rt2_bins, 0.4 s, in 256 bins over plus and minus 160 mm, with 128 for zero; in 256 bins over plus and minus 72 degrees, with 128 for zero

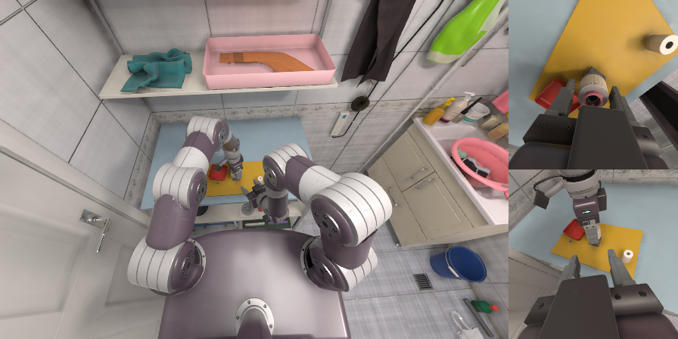R 389 11 964, 73 44 -52, 52 -85 0, 54. L 513 86 886, 0 0 -100, -86 -51 0, 65. Base. Camera 12 -1 1715, 53 -1 -85, -2 -100 0

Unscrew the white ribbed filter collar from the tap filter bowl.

0 128 128 128 128 128 128 109 128 128 128 128 128 128 187 128 128 128
